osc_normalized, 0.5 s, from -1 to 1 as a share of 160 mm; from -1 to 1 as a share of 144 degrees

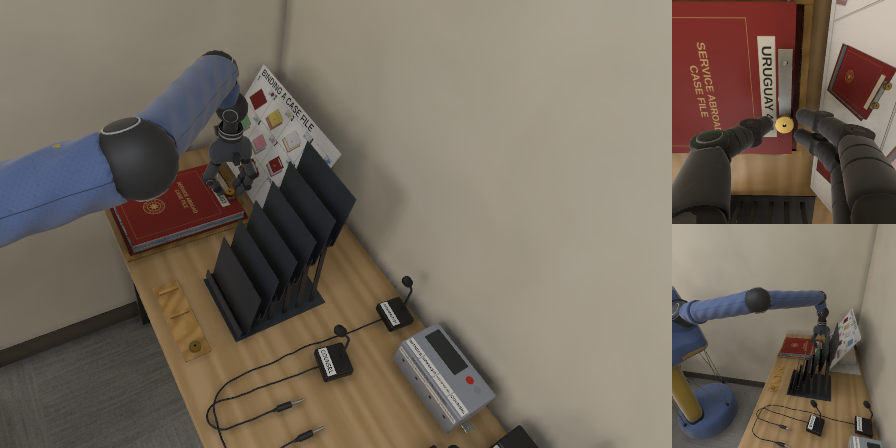R 709 -824 65, 0 1 -100, 49 -87 -1, 29, tips 0 -26 176, 15 25 178, -15 25 178. Base. Camera -248 -946 1014, 67 -13 -73, -1 -98 18

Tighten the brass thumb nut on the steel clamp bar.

[-0.005, -0.002, 0.054, 0.003, -0.003, 0.346, 0.62, 0.000, 0.000, 0.000, 0.000, 0.000, 0.000, 0.000, 0.000, 0.000, 0.000, 0.000, 0.000]
